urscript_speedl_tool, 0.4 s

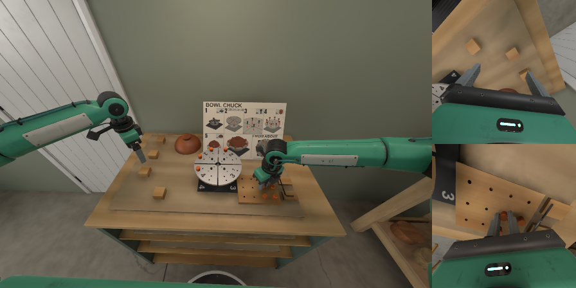R 206 556 351, 0 100 0, 89 0 45, 17. L -324 417 418, 0 100 -1, -69 0 72, 104. Base. Camera 604, 0 66 75, 100 0 0

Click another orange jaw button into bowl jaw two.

speedl(in_tool([0.000, -0.001, -0.014, 0.00, 0.00, 0.00]), a=5) # right
rq_move(255) # right
speedl(in_tool([0.000, 0.000, 0.000, 0.00, 0.00, 0.00]), a=5) # left
rq_move(13) # left
set_base([0.000, 0.000, 0.000])
